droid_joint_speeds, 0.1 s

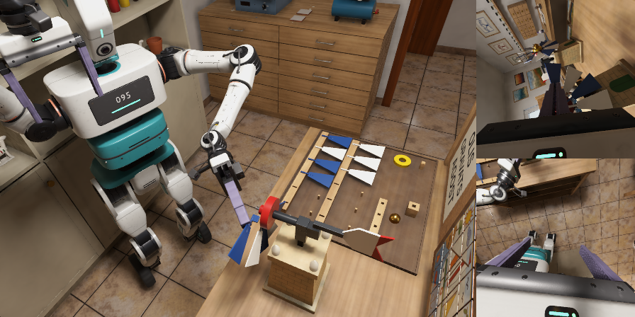R joints 166 23 -124 74 -27 115 -136, 331 -172 516, 0 0 -100, 0 -100 0, 128. L joints 103 25 -118 97 0 -45 12, 696 8 257, 91 -37 -15, -6 24 -97, 4. Torso joints 377. Base. Camera 1049 -259 888, -58 44 -69, 66 75 -8

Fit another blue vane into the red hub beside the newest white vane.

[0.00, 0.00, 0.00, 0.00, 0.00, 0.00, 0.00, 0.00, -0.02, 0.01, 0.03, -0.06, 0.00, 0.07, 0.03, 1.00, 0.000, 0.000, 0.000, 0.00]
